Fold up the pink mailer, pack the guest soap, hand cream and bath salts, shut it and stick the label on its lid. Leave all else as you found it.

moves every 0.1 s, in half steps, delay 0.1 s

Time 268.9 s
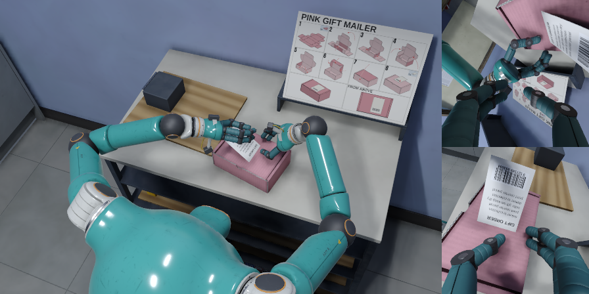C553 R514796470442574535526476593033t500475645i512525647m488525647e556771377 L501766461592536516471537588025t500522645i512479647m488479646e376767452

hold
Rt500492502
R504512500t500491502i500501500 L497500504e498506496
R500498500497502495500 L468500517500492500500
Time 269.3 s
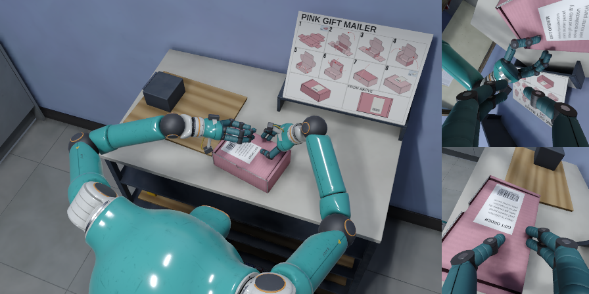C553 R515796470442574535526476593033t500474646i512525647m488525647e556770377 L501766462592536516471537588025t500522645i512479647m488479646e376767451

R494484501494504492500 L435500536500482500500
R478484504489510487500 L416500543500478500500
R463494507483514484500t500502499 L414500543499476498500
R461506506480516481500t500506498 L415502545500476500500
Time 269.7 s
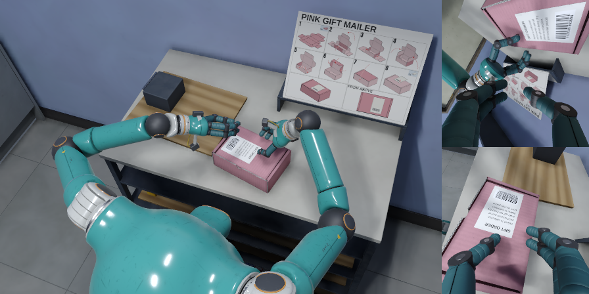C553 R510793471451581532531481593041t500467647i512526647m488525647e554766381 L485766470589535530458537583025t500522645i512479647m488479646e361764444

R464510508480516481500t500506499 L417502544500478500500
R476518505486512489500t500504499 L417504544500478500500
R489526501 L420504541500478500500e446482453
R499522498 L449502527500486500500
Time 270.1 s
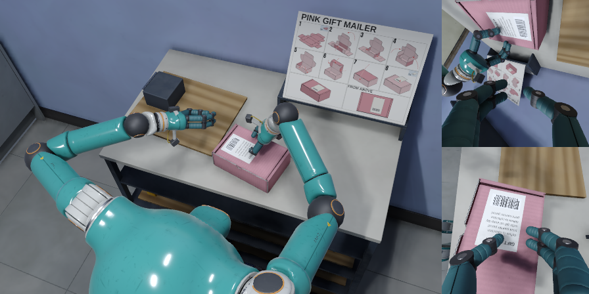C553 R505796472461588527537488592035t500473645i512526647m488525647e549763386 L466766480583535544445537575025t500522645i512479647m488479646e347757434

R503514501 L483502510500494500500
R501506502 L500502504
R498494505t500500501
R476492520t500500501
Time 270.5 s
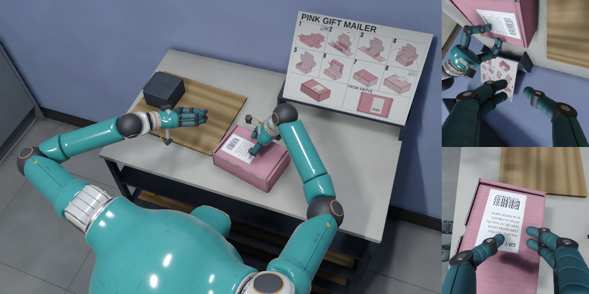C553 R505796472461588527537488592035t500473645i512526647m488525646e549763387 L464767482582535546443537573025t500522645i512479647m488479646e345757433

R452494534
R459508526
R483520510
R498518501500500500500
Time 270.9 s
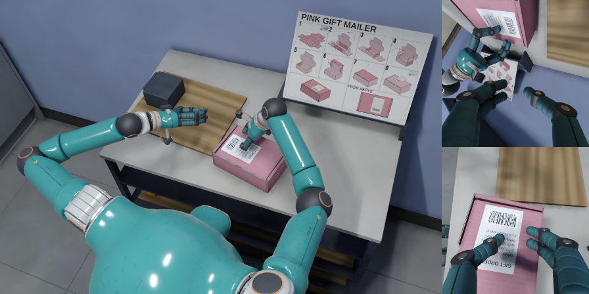C553 R497796477461588527537488592034t500474645i512526647m488525647e542761391 L464766481582535546443537573025t500522645i512479647m488479646e346757433

Rt500499500
R503506501
R497494504
R476490518
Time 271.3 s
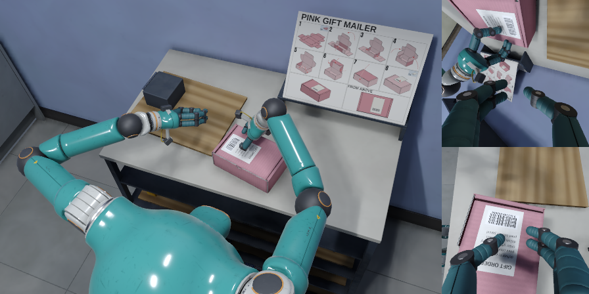C553 R497796477461588526537489592034t500474645i512526647m488525646e541760392 L464767482582535546443537573025t500522645i512479647m488479646e346757433

R452492534
R460508528
R486522511
R501520502
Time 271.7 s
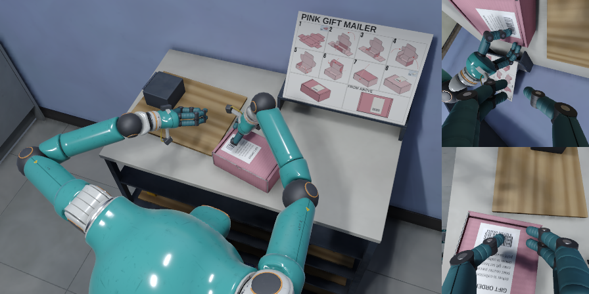C553 R490796482461588527537488592034t500473645i512526647m488525646e533757396 L464766481582535546443537573025t500522645i512479647m488479646e346757433

R502514499
R503504501
R503492501
R503490501
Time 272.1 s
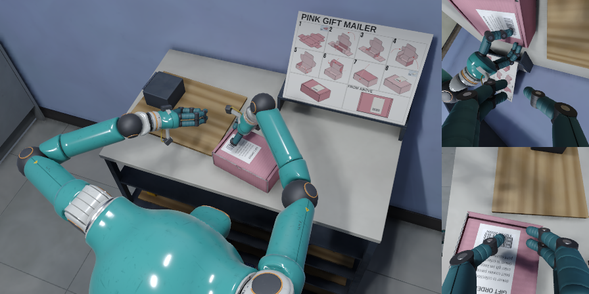C553 R490796482461588526537489592035t500473645i512526647m488525646e533757396 L464767482582535546443537573025t500522645i512479647m488479646e346757433

R502492499
hold
hold
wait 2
L500502500
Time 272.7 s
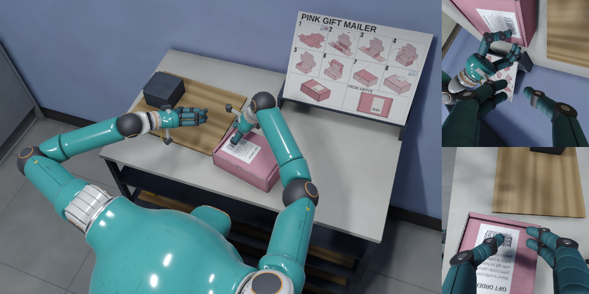C553 R490795482461588527537488592035t500473645i512526647m488525647e534757396 L464766481582535546443537573025t500522645i512479647m488479646e346757433

hold
hold
L500502500
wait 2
R486500480
R474504464
R482514471e518520487
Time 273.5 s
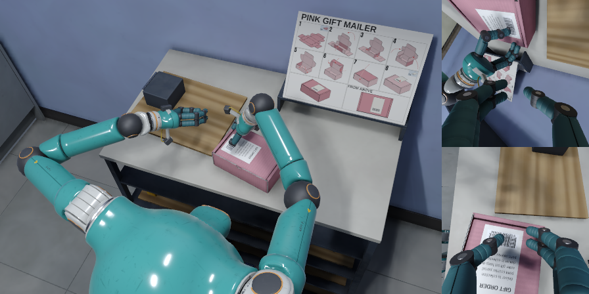C553 R487795478461588527537488592035t500473645i512526647m488525647e536760394 L464767481582535546443537573025t500522645i512479647m488479646e345757433

R492522488
R499516498
hold
R500502500
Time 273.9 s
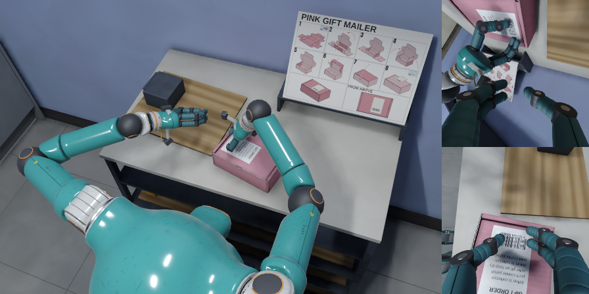C553 R487796477461588527537488592035t500474645i512526647m488526646e537761393 L464767481582535546443537573025t500522645i512479647m488479646e346758433

R505492497
R528490480
R548494466 L499498498
R538512473
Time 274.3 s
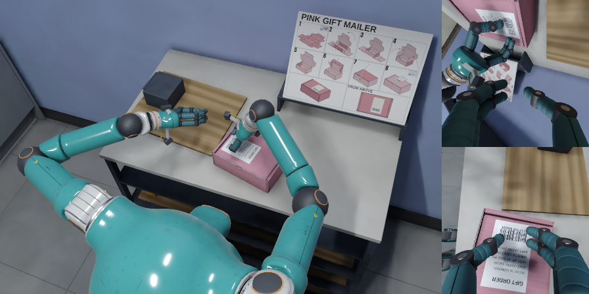C553 R492795473461588527537488592035t500473645i512526647m488525647e543762390 L464767481582535546443537573025t500522645i512479647m488479646e345757433

R514522491
R500516500
hold
R502504499
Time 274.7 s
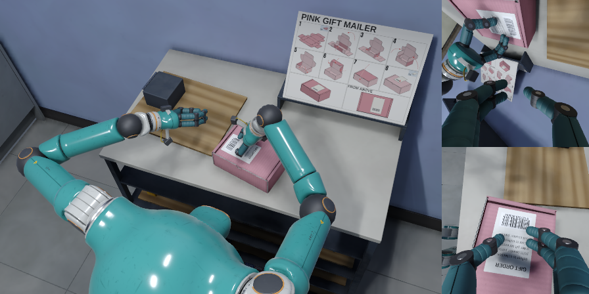C553 R494796471461588527537488592035t500473645i512526647m488525646e544764388 L464767481582535546443537573025t500522645i512479647m488479646e345757433

R507494497m500500501
R529490482
R546494467
R538510473
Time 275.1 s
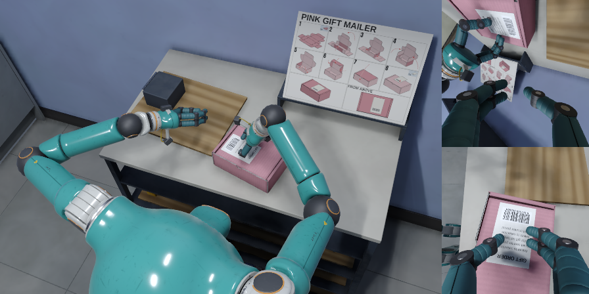C553 R500795467462588527537488592035t500473645i512526647m488526647e550765385 L464767481582535546443537573025t500522645i512479647m488479646e345757433

R515522490
R500518500
R500514500
R500504500
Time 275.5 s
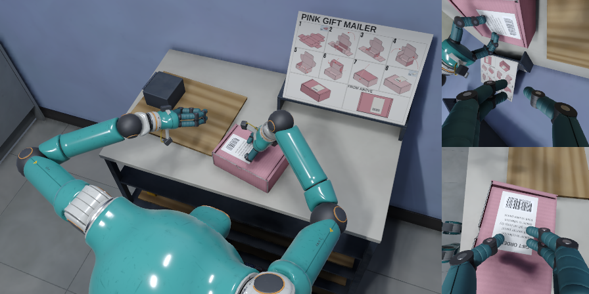C553 R502796466461588528537487592035t500473645i512526647m488526647e551766383 L464767481582535546443537573025t500522645i512479647m488479646e345757433

R504490494
R523470469502494499500m500499500
R541452442506488499500
R549452427508488498500
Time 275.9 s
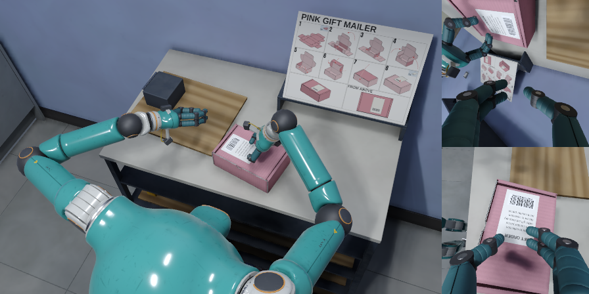C553 R506790460461588528533485593035t500473645i512526647m488525647e557766379 L464767481582535546443537573025t500522645i512479647m488479646e345757433

R549454426506486499500
R548454428506486499500
R550452429506486499500
R551452427506486499500
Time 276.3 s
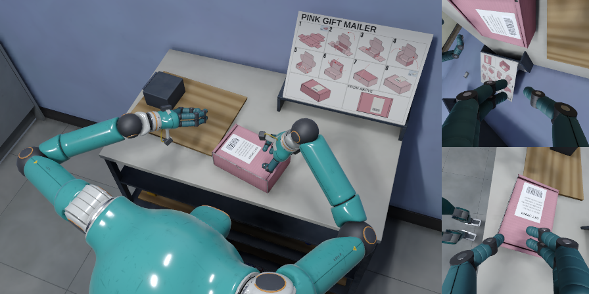C553 R518780443459586530523478595035t500473645i512526647m488525647e569765366 L464767481582535546443537573025t500522645i512479647m488479646e345757433

R549454427506486499500
R550454429506486499500
R546456434506486499500
R527472460504490500500
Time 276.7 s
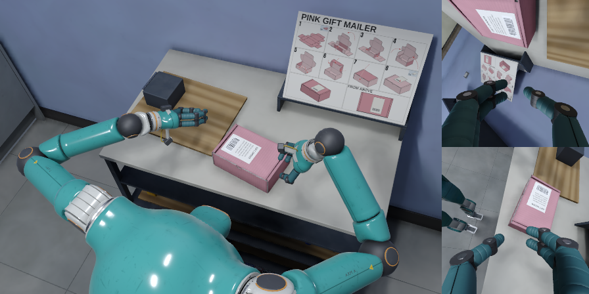C553 R528770428457585531513472595035t500473645i512526647m488525647e578763353 L464767481582535546443537573025t500522645i512479647m488479646e345757433

R509492487
hold
hold
hold
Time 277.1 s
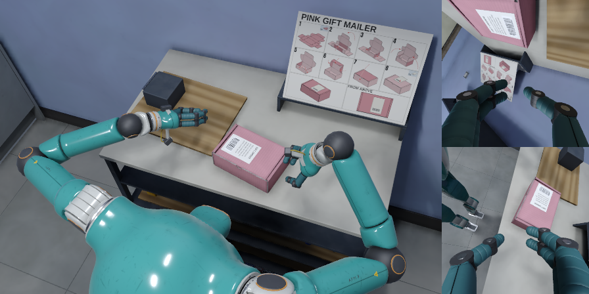C553 R530768426457585530512472595035t500473645i512526647m488525647e579762352 L464767481582535546443537573025t500522645i512479647m488479646e345757433

hold
hold
hold
hold
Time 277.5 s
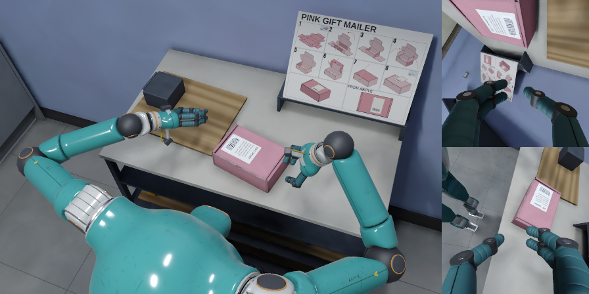C553 R530769426457585530512472595035t500473645i512526647m488525647e579762352 L464767481582535546443537573025t500522645i512479647m488479646e345757433

hold
hold
hold
hold
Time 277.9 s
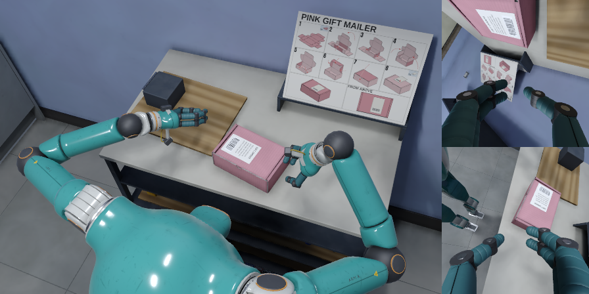C553 R530769426457585530512472595035t500473645i512526647m488525647e579762352 L464767481582535546443537573025t500522645i512479647m488479646e345757433

done
